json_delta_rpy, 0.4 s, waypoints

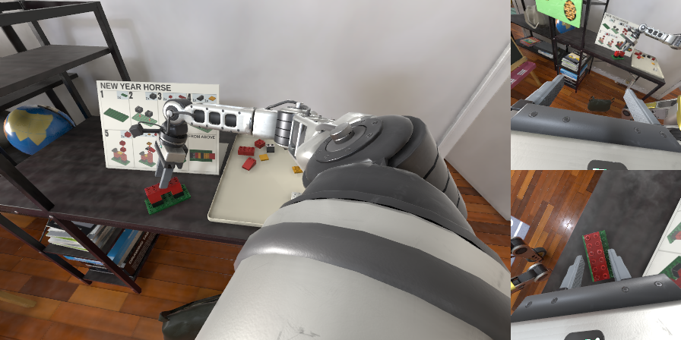R 525 -324 91, 24 41 -88, 86 -51 0, 45. L 318 401 276, 53 -78 -34, -82 -57 4, 110. Base. Head -62 43. Camera 80 -73 523, 35 -65 -68, -88 -48 0

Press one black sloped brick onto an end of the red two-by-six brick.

{"right": {"position": {"x": -32.2, "y": -53.0, "z": 24.3}, "rotation": {"roll": -0.6, "pitch": 0.4, "yaw": -21.6}, "grip": 0.37}, "left": {"position": {"x": -0.2, "y": -0.1, "z": -0.2}}, "base": {"forward": 0.2, "left": 0.0, "turn_left": 0.0}}
